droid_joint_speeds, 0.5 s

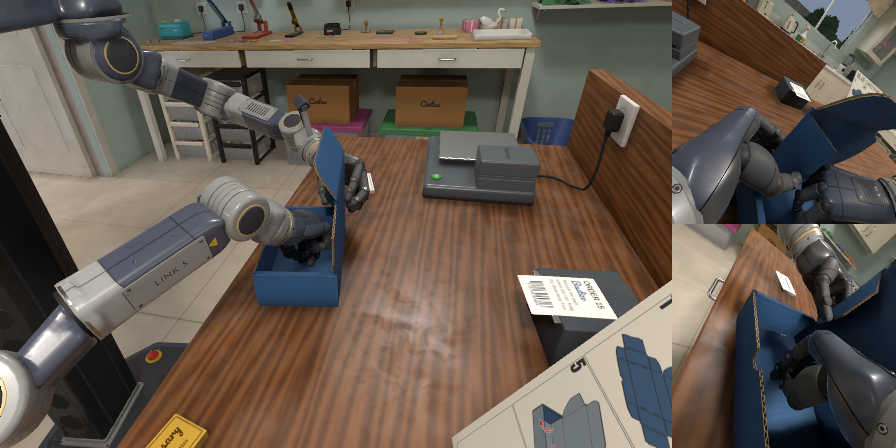R joints 39 48 -83 97 58 -54 -13, 467 9 16, 8 14 -99, 46 87 16, 0, tips 15 49 115, 25 46 124, 4 46 123, -10 42 60, -21 40 55. L joints 64 59 -99 92 121 -20 11, 535 78 104, 1 -94 -34, -100 -1 0, 26, tips 15 -14 124, 21 -54 127, 4 -57 125, -12 -60 121, -28 -58 109. Torso joints 481. Base. Camera 589 -541 448, -10 84 -54, 100 9 -4

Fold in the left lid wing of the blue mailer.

[0.00, 0.00, 0.00, 0.00, 0.00, 0.00, 0.00, 1.00, 0.000, 0.000, 0.000, 0.000, 0.000, 0.000, 0.000, 0.000, 0.000, 0.000, 0.000, 0.000, 0.000, 0.000, 0.000, -0.02, 0.00, 0.02, -0.02, 0.00, -0.01, 0.00, 1.00, 0.005, -0.065, -0.016, -0.003, 0.029, -0.014, 0.000, 0.013, -0.007, 0.000, 0.023, 0.000, 0.000, 0.016, 0.000, 0.000, 0.000, 0.000, 0.000]
